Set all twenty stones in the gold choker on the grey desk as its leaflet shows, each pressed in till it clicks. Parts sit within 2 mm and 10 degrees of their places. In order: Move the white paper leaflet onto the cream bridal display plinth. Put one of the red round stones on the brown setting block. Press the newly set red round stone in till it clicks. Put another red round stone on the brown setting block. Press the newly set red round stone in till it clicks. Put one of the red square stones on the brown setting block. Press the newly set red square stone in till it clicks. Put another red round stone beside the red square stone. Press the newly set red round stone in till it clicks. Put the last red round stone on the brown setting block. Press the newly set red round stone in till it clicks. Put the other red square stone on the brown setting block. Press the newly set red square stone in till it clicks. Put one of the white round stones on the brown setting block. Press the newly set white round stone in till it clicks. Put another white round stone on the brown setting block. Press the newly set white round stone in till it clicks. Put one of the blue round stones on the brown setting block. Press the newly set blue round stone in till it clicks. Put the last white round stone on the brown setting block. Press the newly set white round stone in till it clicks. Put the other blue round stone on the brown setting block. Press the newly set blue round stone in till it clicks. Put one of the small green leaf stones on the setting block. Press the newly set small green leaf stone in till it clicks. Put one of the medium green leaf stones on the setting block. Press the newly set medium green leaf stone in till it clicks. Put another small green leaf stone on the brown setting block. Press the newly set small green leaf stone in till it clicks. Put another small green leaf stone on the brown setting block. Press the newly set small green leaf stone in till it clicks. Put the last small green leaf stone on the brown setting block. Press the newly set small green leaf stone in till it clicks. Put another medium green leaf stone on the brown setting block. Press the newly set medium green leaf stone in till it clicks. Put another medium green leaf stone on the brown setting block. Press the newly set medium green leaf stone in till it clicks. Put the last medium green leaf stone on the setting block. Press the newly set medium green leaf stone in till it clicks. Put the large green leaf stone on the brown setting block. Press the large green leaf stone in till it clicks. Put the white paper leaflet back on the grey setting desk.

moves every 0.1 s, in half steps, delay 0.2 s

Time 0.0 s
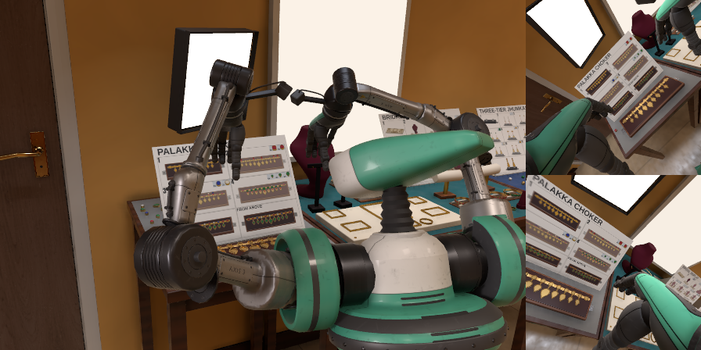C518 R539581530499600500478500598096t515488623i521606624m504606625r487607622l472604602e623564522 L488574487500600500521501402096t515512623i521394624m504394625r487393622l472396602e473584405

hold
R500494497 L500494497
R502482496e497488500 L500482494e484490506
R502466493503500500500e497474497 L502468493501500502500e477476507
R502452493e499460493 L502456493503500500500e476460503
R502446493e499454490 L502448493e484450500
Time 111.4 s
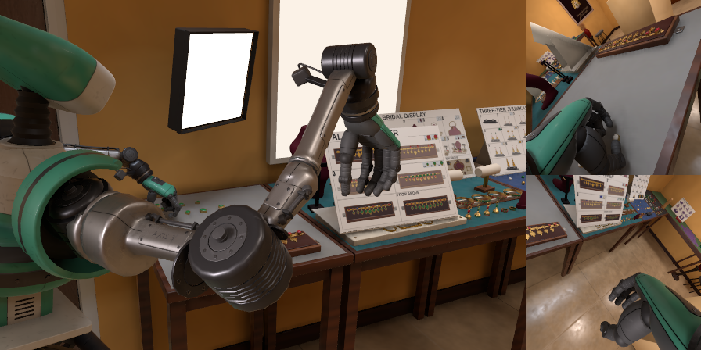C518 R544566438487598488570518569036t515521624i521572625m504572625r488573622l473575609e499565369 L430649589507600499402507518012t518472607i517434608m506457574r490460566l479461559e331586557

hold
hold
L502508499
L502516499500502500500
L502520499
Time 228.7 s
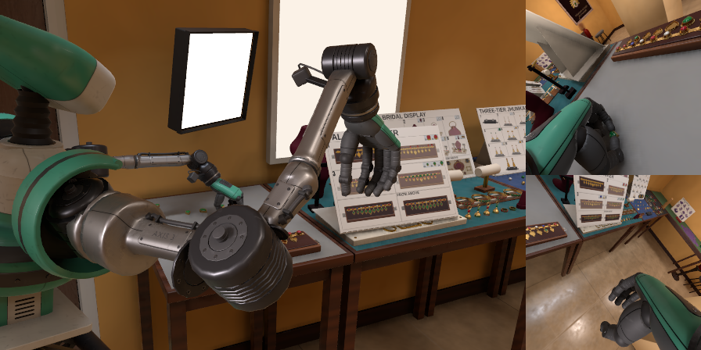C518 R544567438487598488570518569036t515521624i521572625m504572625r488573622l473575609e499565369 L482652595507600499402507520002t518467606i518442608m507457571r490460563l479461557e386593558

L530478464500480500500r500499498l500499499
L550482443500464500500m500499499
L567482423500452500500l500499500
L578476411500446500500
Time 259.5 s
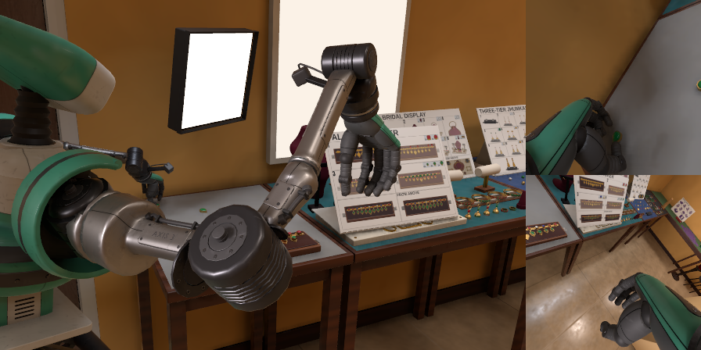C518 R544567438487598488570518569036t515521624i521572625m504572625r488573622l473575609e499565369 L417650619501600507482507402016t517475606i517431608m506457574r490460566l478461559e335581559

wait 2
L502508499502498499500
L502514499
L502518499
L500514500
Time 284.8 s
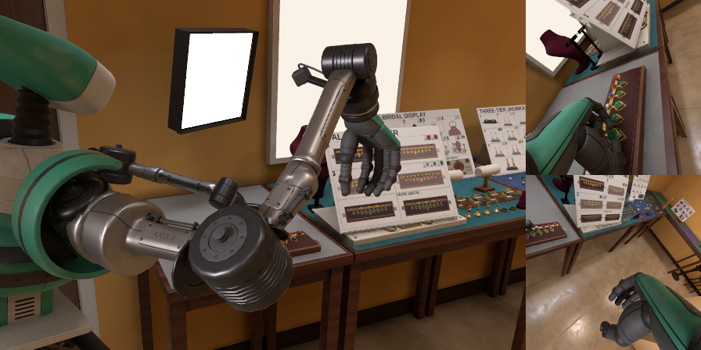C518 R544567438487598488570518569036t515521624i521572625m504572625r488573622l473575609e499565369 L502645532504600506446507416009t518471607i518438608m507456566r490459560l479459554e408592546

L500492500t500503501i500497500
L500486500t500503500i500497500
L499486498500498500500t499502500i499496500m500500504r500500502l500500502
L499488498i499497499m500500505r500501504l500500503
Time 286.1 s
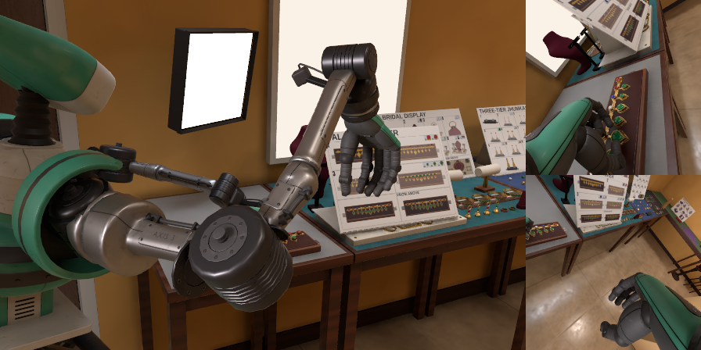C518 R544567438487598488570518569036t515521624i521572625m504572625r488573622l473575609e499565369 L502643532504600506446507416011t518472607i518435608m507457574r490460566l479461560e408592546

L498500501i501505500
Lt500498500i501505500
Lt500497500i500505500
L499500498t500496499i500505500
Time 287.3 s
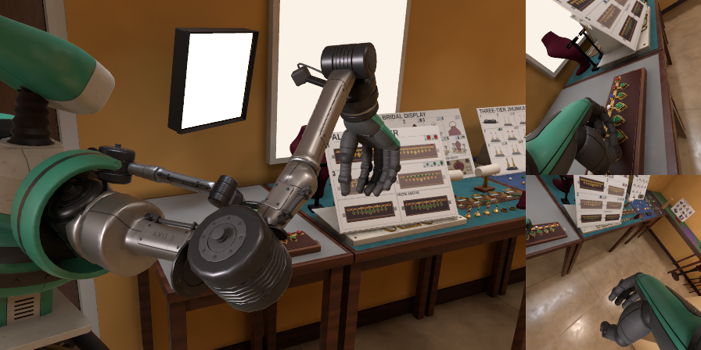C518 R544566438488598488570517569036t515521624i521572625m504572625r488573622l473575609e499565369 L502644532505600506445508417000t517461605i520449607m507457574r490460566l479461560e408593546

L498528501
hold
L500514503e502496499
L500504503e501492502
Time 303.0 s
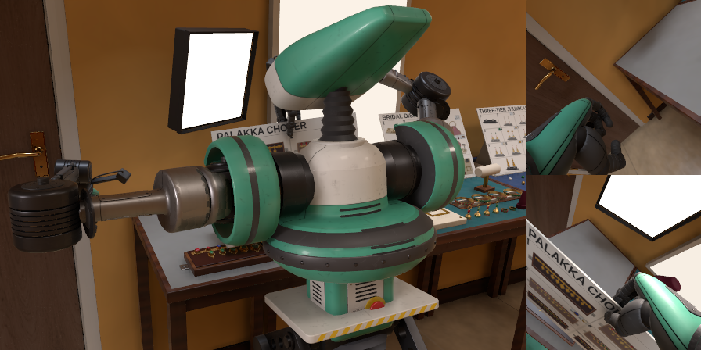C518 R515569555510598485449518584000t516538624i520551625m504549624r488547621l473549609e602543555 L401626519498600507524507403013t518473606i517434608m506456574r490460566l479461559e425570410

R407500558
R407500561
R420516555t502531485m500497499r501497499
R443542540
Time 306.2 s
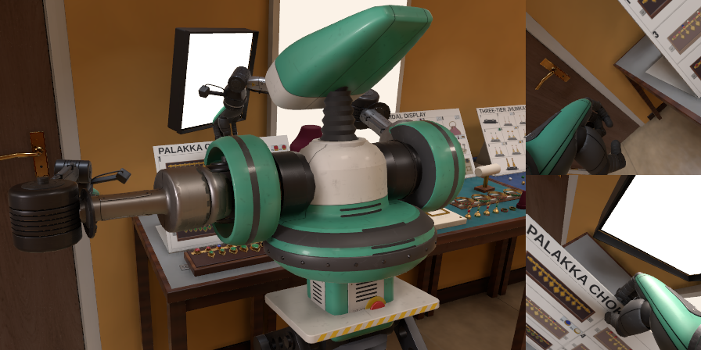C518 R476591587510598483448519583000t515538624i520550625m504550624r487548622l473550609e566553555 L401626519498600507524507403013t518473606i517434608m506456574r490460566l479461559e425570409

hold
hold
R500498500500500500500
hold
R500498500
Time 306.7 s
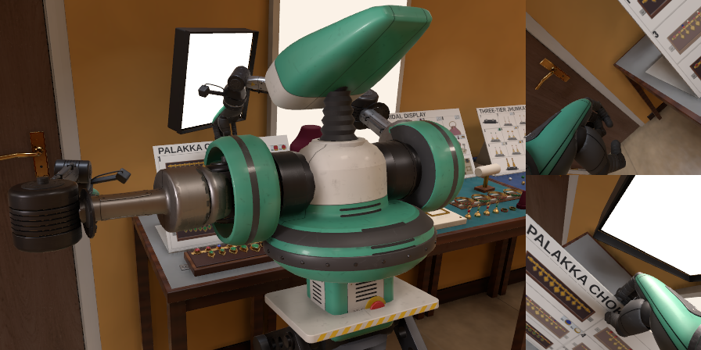C518 R476590587510598483448520583000t515538624i520550625m504550624r487548622l473550609e566553555 L401626519498600507524507403013t518473606i517434608m506456574r490460566l479461559e425570410

Rt502530485m501497498r502494497l500498499
R501500498t501523490i499485493m501498499r502495498l500499500
Rt500508497i500495498m500499499r500498499
R500500500t500499500i498500500m499500500r499501500l500501500
Rt498499500i496501500m499502500r499502500l500502500
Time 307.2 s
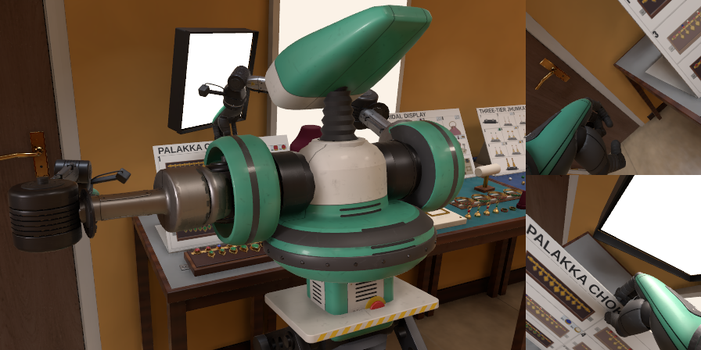C518 R476590587510598482448520583000t516537624i524550626m504550624r487548622l473550609e566553554 L401626519498600507524507403013t518473606i517434608m506456574r490460566l479461559e425570410

Rt499499500i499501500m500502500r500502500
Rt499498500i499503500m500503500r500503500l500503500
Rt500495500i499510501m500507500r500507500l500507500
Rt500489500i499515500m500512500r500512500l500512500
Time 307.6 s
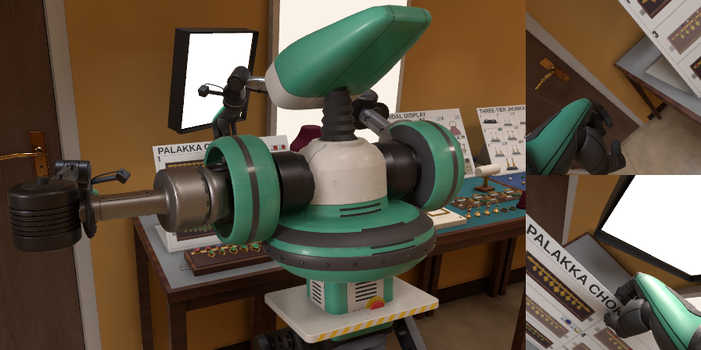C518 R476591587510598483448520583002t515535624i521553626m504552624r486550622l473552609e566553554 L401626519498600507524507403013t518473606i517434608m506456574r490460566l479461559e425570409

Rt500486500i500512499m501512500r500518500l499518500
Ri501511499m500514501r501513500l500511500
Rt500496500r501509500l500510500
Rr501505500l500506500
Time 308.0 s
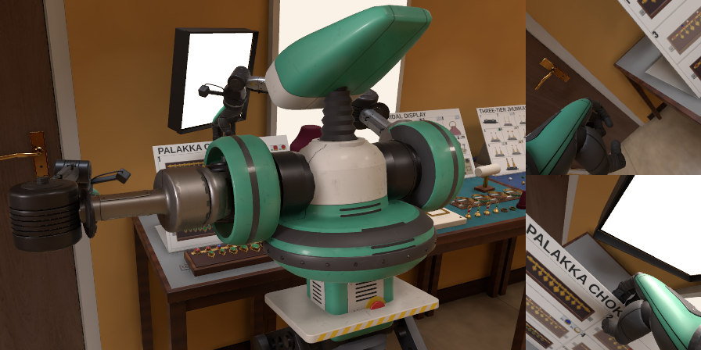C518 R476591587510598483448520583030t515522624i520568625m504566625r486568622l472569609e566553555 L401626519498600507524507403013t518473606i517434608m506456574r490460566l479461559e425570409

Rm500502500
hold
R500498500
R498490503502500501500
R497480510504500500500
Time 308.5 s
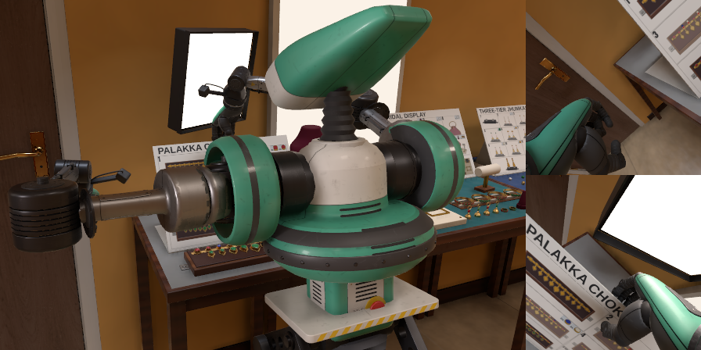C518 R476591587510598483448520583036t515521624i521572625m504572625r487572622l472575609e566553555 L401626519498600507524507403013t518473606i517434608m506456574r490460566l479461559e425570410

R492458516504500500500
R491438518
R501432494
R515440463
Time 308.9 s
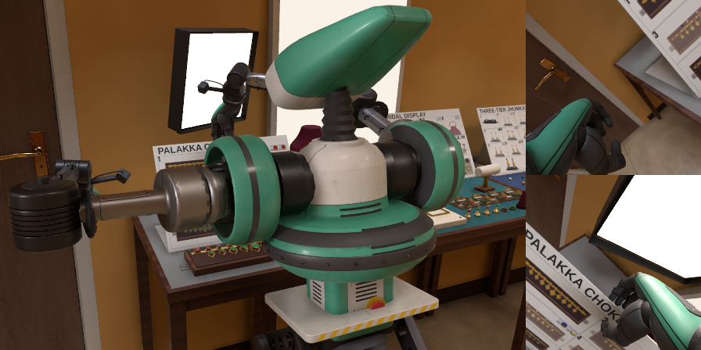C518 R475586589509598485448518584036t515521624i521572625m504572625r487572622l472575609e564551553 L401626519498600507524507403013t518473606i517434608m506456574r490460566l479461559e425570410

R529462436
R536480421
R540494414
R538494413
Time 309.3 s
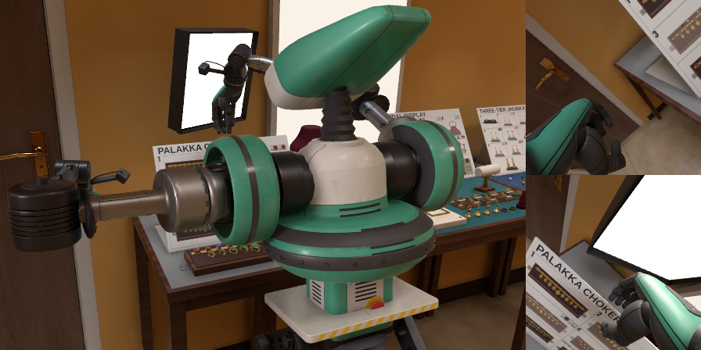C518 R478574581509599485448517584036t515521624i521572625m504572625r487572622l472575609e570545553 L401626519498600507524507403013t518473606i517434608m506456574r490460566l479461559e425570409

R536496417
R532496424
R524496444
R514498464
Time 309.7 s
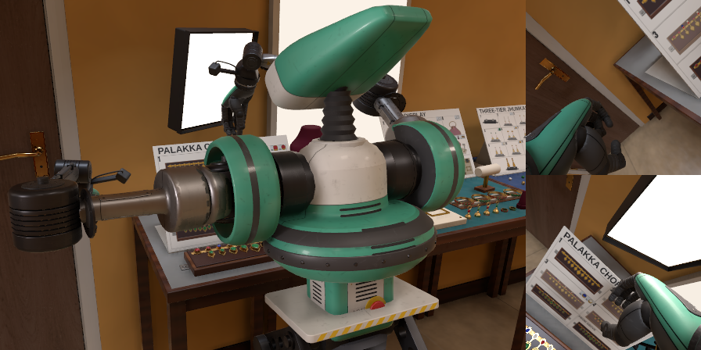C518 R486573567509599486448517584036t515521624i521572625m504572625r487572622l472575609e578543554 L401626519498600507524507403013t518473606i517434608m506456574r490460566l479461559e425570410

R508500484
hold
hold
hold
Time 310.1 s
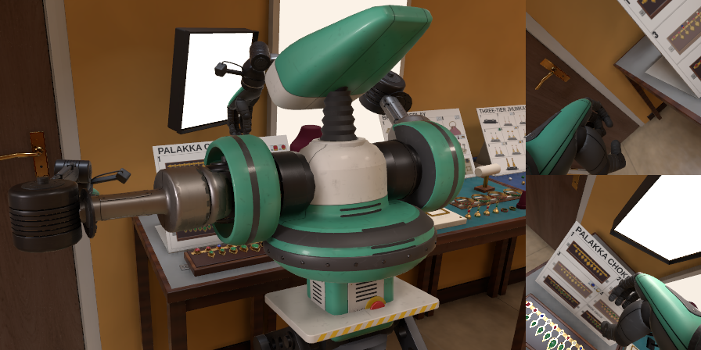C518 R490573558509599485448517584036t515521624i521572625m504572625r487572622l472575609e581542555 L401626519498600507524507403013t518473606i517434608m506456574r490460566l479461559e425570410

hold
hold
hold
hold
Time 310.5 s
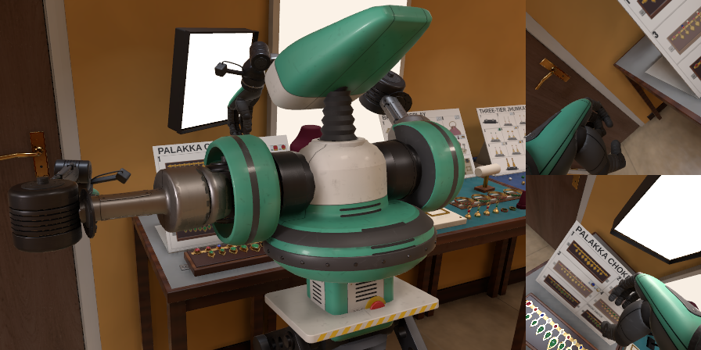C518 R490573558509598485448518584036t515521624i521572625m504572625r487572622l472575609e581542555 L401626519498600507524507403013t518473606i517434608m506456574r490460566l479461559e425570410

hold
hold
hold
hold
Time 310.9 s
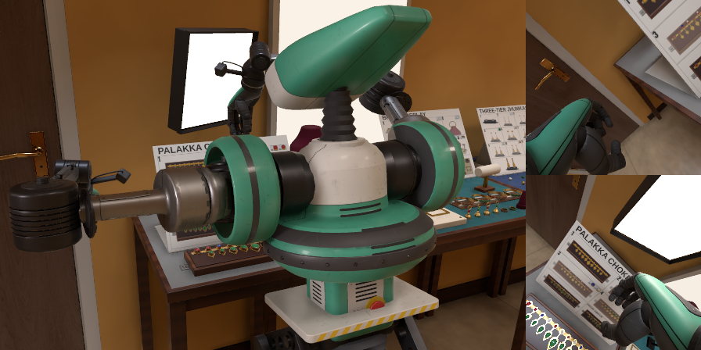C518 R490573558509598485448518584036t515521624i521572625m504572625r487572622l472575609e581542555 L401626519498600507524507403013t518473606i517434608m506456574r490460566l479461559e425570409

done
